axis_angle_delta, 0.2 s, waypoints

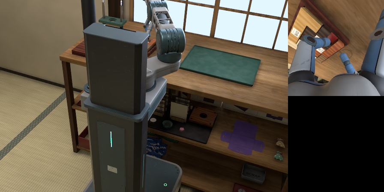R 620 139 851, -15 1 -99, -7 -100 0, 45, tips 0 -34 158, 124 0 138, 0 30 157, -124 0 139. Base. Camera -1109 -482 1737, 75 29 -59, 38 -92 3

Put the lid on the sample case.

position: -1.7 2.4 2.7; rotation: -0.02 -0.11 0.99 7.3; gripper: 4.6; thumb: 0.0 0.1 -0.1; index: 0.0 0.0 0.0; middle: 0.0 0.2 0.0; ring: -0.1 0.0 0.0
base: 0.0 0.0 0.0
